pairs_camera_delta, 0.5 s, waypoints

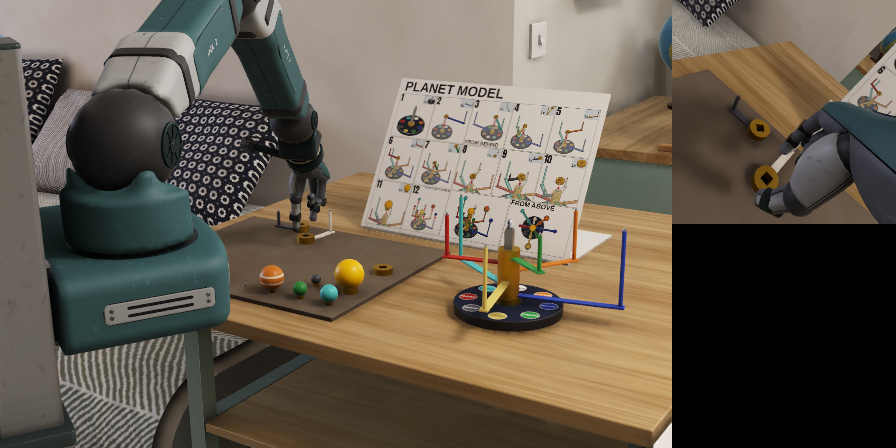R -55 -9 1792, -11 93 35, 45 -27 85, 31, tips 15 15 125, 15 79 125, 6 43 74. Base. Camera 1372, -3 -96 -29

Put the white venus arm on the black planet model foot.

position x=+1 y=+25 z=+8 rotation rx=+0.0 ry=+0.1 rz=+0.0 grip=-4 thumb thumb_x=+0 thumb_y=+3 thumb_z=+0 index index_x=+0 index_y=-3 index_z=+0 middle middle_x=+0 middle_y=+0 middle_z=+0 | base forward=+0 left=+0 turn_left=+0.0
